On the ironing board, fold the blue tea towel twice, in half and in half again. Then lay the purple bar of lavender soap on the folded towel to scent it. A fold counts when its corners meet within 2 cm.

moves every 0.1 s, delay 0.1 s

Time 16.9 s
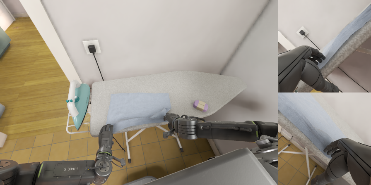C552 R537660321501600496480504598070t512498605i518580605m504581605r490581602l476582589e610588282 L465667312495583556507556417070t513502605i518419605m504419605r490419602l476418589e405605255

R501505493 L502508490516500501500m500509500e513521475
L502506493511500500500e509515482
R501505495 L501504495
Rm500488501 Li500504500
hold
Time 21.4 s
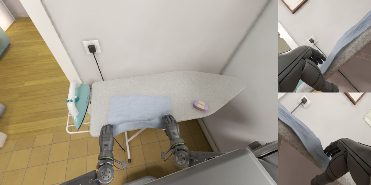C552 R534667328486570570486428568063t512499605i518575606m504575605r490579602l476581589e601606267 L465666315494569572506572431062t513500605i518425606m503425605r490421602l476419589e411617234

R500496498t500502500i500502500r500495500l501496502 L500496497t500495500i500505500m500505500r500505500l501504502
R500496496t500502499r500495500 L500496496t500495500i500505500m500505500r500505500l501504502
R500496496t500502499r500495500l500493501 L500496496t500496500i500504500m500505500r500505500l500504501
R500496496t500503500r500495500l500495501 L500496497t500496500i500505500m500505500r500505500l500504501
R500496497t500505500i500501500r500495500l500497500 L500496497t500496500i500505500m500505500r500505500l500504500
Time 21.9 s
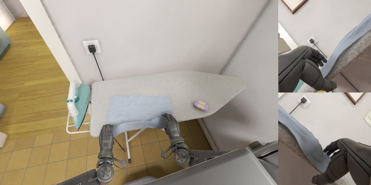C552 R534665328486570570486428568064t512503604i518580606m504579605r490571602l477574592e602606267 L465665315494569572506572431047t513492605i518431605m503433605r490429602l477425592e410617234

R500496496t500506500r500495500l499500499 L500496496t500496500i500505500m500505500r500505500l500502499
R500496496r500495500l499502499 L500497496t500496500i500505500m500505500r500505500
R500496496t500505500i500501500r500495500l499502498 L500497496t500496500i500505500m500505500r500505500
R501496497t500505500r500495500l499503498 L500497496t500496500i500505500m500505500r500505500l499502499
R501496497r500495500 L500496496t500496500i500505500m500505500r500505500l499505500
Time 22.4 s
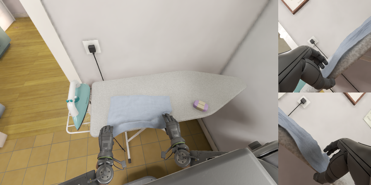C552 R534664327486570570486428568058t512510604i518581606m504579605r490564602l477569593e603605267 L465664314494569572506572431034t513487605i517439605m503441605r490437602l478430592e410617233

R501496497t500504500r500495500l500498499 L500496496t500495500i500505500m500505500r500505500l500506500
R500497496t500503500r500495500l500495500 L500496497t500495500i500505500m500505500r500505500l500506500
R500497496t500503500r500495500l500494500 L500497497t500495500i500505500m500505500r500505500l500506500
R500496496t500503500r500495500l500494500 L500497497t500495500i500506500m500505500r500505500l500505500
R500496496t500503500r500495500l500495500 L500496496t500495500i500506500m500505500r500505500l500505500
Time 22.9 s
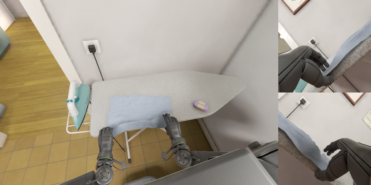C552 R535663327486570570486428568053t512515604i518582606m504579605r490557602l477566592e604604267 L465663313494569572506572431021t513481605i517446605m503448605r490444602l477437591e409616232

R500496496t500503500r500495500l500495500 L500496496t500495500i500506500m500506500r500505500l500505500
R500496497t500503500r500495500l500495500 L500496496t500495500i500506500m500506500r500505500l500505500
R501496497t500503500r500495500l500495500 L500497496t500495500i500506500m500506500r500505500l500505500
R501496497t500503500r500495500l500495500 L500497496t500495500i500506499m500506500r500505500l500505500
R500496496t500503500r500495500l500495500 L500496496t500494499i500506498r500505500l500505500
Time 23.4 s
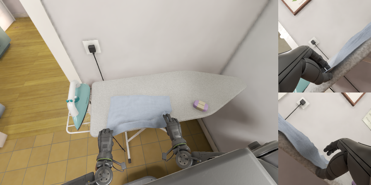C552 R535661325486570570486428568048t513520604i518582606m504579605r490548602l477557592e604603266 L465661312494569572506572431004t513473605i518456606m503457606r490452602l477446592e408616231

R500496496t500503500r500494500l500495500 Lt500493499r500505500l500505500
Rt500503500r500494500l500495500 L500497497t500492499r500505500l500505500
Rt500503500r500495500l500495500 Lt500494498i500502499m501505497r500505500l500508500
Rt500503500l500495500 Lt501488496i499506498m501506497l500508500
Rt500503500l501495500 Lt501483494i499510497m501508496
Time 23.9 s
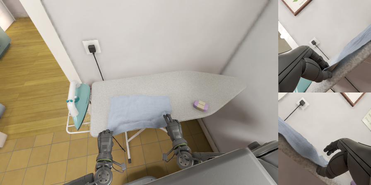C552 R535660325486570570486428568044t513524604i518582606m504579605r490540603l476549592e605603266 L465660311494569572506572431000t513471605i518457605m503459607r490460603l476455592e408616231

Rt500503500l501495500 Lt501482493
Rt500503500l500495500
Rt500504500l500495500
Li497510496
Rt500504500 Lt500483494
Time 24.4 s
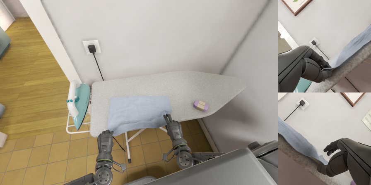C552 R535660325486570570486428568040t513529604i518582606m504579605r490538603l476542592e605603266 L465660311494569572506572431000t514469605i520458606m503462606r490462602l476460592e408616231

Rt500504500
Rt500504500
R500500500t500504500
Rt499504500
Rt499504500
